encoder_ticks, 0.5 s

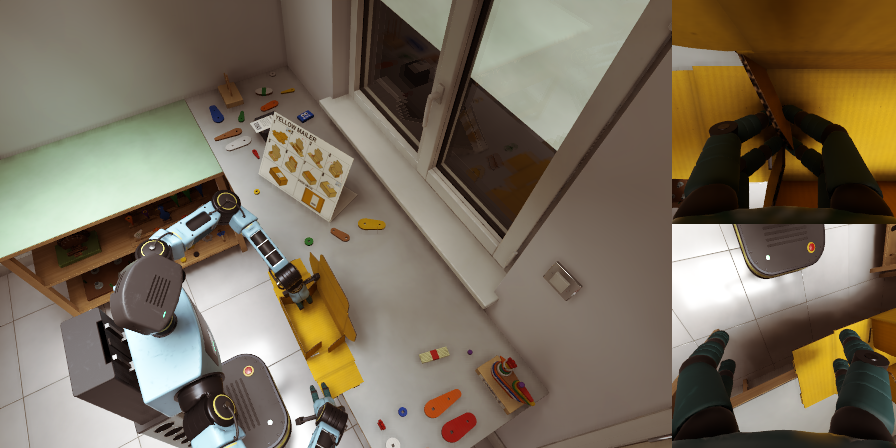R joints 36 87 -68 125 85 -53 -43, 326 -276 788, 2 32 -95, 24 92 32, 112, tips 18 -65 131, 19 66 131, -19 66 131, -19 -66 131. L joints 78 33 -108 105 -117 67 -12, 440 94 769, 18 -1 -98, -4 -100 0, 0, tips 20 5 130, 19 -10 128, -19 -8 128, -19 7 128. Torso joints 669. Base. Camera 240 -523 2197, 27 49 -83, 88 -48 0
2457,3042,1273,3469,3016,1444,1560,112,18,-65,131,19,66,131,-19,66,131,-19,-66,131,2940,2424,818,3239,713,2810,1910,0,20,5,130,19,-10,128,-19,-8,128,-19,7,128,669,0,0,2048

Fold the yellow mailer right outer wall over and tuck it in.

2373,3039,1206,3313,3214,1595,1183,112,18,-66,131,19,66,131,-19,65,132,-19,-66,131,2929,2417,813,3225,712,2801,1906,0,19,0,128,19,-1,125,-19,1,125,-19,-1,125,668,0,0,2048
